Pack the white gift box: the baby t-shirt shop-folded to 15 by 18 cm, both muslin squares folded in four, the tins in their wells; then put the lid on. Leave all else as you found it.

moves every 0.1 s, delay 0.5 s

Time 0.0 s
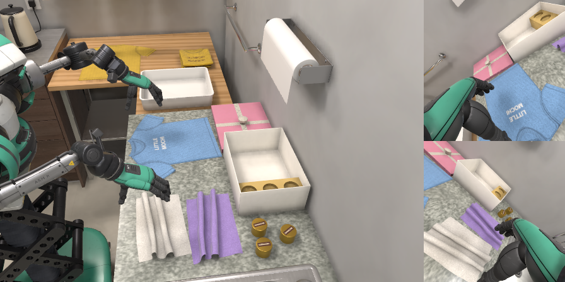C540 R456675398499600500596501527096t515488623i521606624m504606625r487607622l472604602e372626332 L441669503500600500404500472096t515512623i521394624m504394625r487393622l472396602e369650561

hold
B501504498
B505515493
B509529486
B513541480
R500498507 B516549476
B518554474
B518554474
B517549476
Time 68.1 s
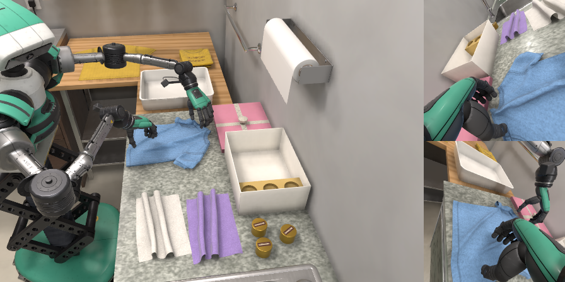C540 R436704493502600503555497583057t515510625i521583625m504583625r487584622l473586609e402662390 L488704528502600498439503579056t515489625i521418625m504417626r488417622l472415609e399660582

R530497483500496500500 L486497520500499500500
R530498484500496500500 L487498519
R530498486499497499500e506498506 L487498518500499501500
R529499486499497499500e507498507 L487498516500499501500
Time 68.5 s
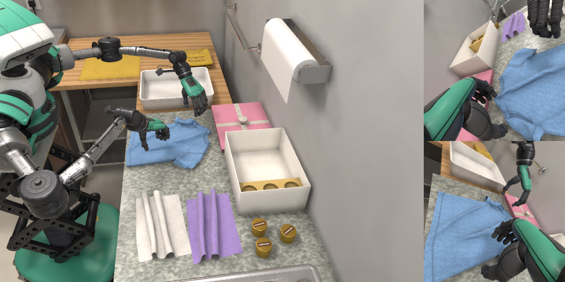C540 R450699483501600503551496586057t515510625i521583625m504583625r487584622l473586609e399659386 L482699541502600498439503579057t515489625i521417625m504417626r488417622l472415609e392658593

R526499488500497500500e508500508 L488499514499499500500
R523499490500497500500e507502508 L490500511499499500500
R517499494e506500507 L493499507500499501500
R511500496500499500500 L495499504
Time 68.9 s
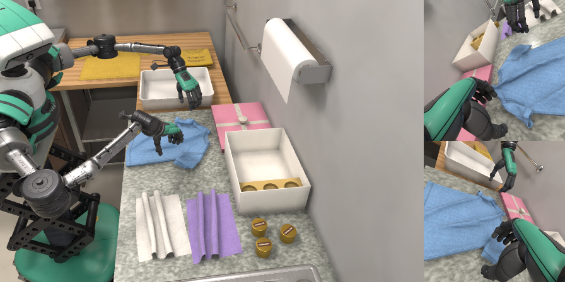C540 R463698476501600503546496589057t515510625i521583625m504583625r487584622l473586609e400659387 L476698550503600498438503578057t515489625i521417625m504417626r488417622l472415609e385658601

R505500497 L497500502
L499500501
R500499500500500499500
hold
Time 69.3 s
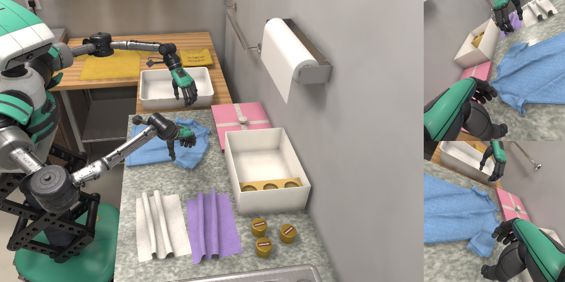C540 R473697472501600503542497591057t515510625i521583625m504583625r487584622l473586609e403659391 L472697555503600497436504577057t515489625i521417625m504417626r488417622l472415609e379658606

R500500500t500502500i500497500m500497500r500497500l500498500 Lt500496500i500503500m500503500r500503500l500503500
Rt500505500i500495500m500495500r500495500l500496500 L499500499500498500500t500494500i500505500m500505500r500505500l500505500
R501500500500499500500i500495500 L499500498500497500500t500494500i500505500m500505500r500505500l500505500
R503500501t500504500i500496500m500496500r500496500l500496500 L498500497500495499500t500496500i500505500m500505500r500505500l500505500
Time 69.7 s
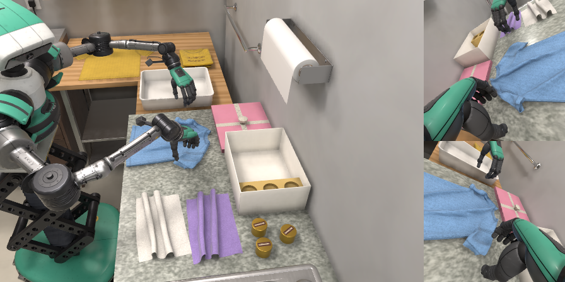C540 R476697470501600503541497591057t515510625i521583625m504583625r487584622l473586609e404659392 L470697556502600497436503577057t515489625i521417625m504417626r488417622l472415609e378658607

R504501503500498500500t500503500m500499500l500497500 L497500495500493499500t500500499i500501500m500501500r500504500
R504502503500498500500t501515498i500492499m500496499 L497501494500491500500t500490498i500506499m500503499
R504503503500498500500t500501500i500499500m500499500 L497502494500490500500t500499500i500502500m500503500
R504505503500497500500t500499500 L496503494500490500500t500492499i500504499m500503499
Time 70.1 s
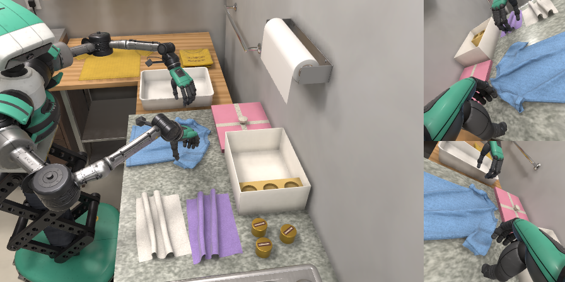C540 R476697471501600503541496591051t515513625i521579625m504579625r487580622l473582609e404659392 L470697556502600497435503576049t515485625i521421625m504420626r488420622l472419609e378658607

R504507503500497500500 L496504493500490500500t501483497i500510499m500507499
R504508503500497500500 L497504494500491500500t500502500i500499500m499500500
R505508503500498500500t500499500 L497505495500491500500m500499501e498496502
R504509503500498500500 L497507495500491500500i500494501
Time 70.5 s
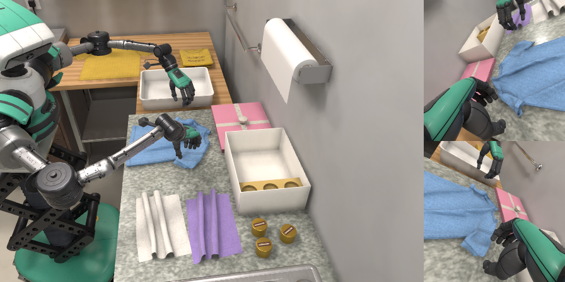C540 R478698471501600503538496592042t515519624i521575625m504577625r487577622l473579609e406659394 L469698554503600498428504569043t515482624i521424625m504423625r488425622l472423609e377657608

R503511503500497500500 L497507495500491500500
R503511503500497500500 L497508496500492500500
R503511503500498500500 L498508497500492500500
R503512503500498499500 L498509497500492500500
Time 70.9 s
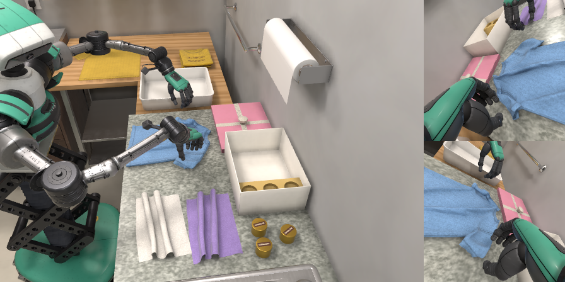C540 R480701473501600503534497594042t515518624i521576625m504576625r487577622l473579609e408661397 L468700551503600498417504556028t516472623i521430625m504428625r488425622l472423609e375657609

R503514502500497499500 L498510497500493500500
R502515502500497500500 L498512497500494500500
R502516503500498500500 L499515498500494500500
R502518502 L499517499500495500500
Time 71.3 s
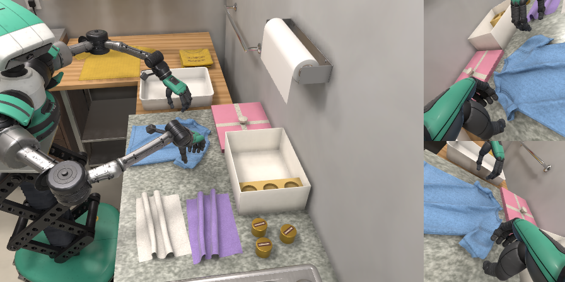C540 R481706474500600504530497595043t515518624i521576625m504576625r487577622l473579609e409663399 L467703549503600498411504545039t515481624i521426625m504426626r488425622l472423609e374656610

R501517502500499500500 L499516499500496500500
R500512501500498500500 L499511499
R500508501e501499502 L499508500501498500500
Re501497501 L499504500
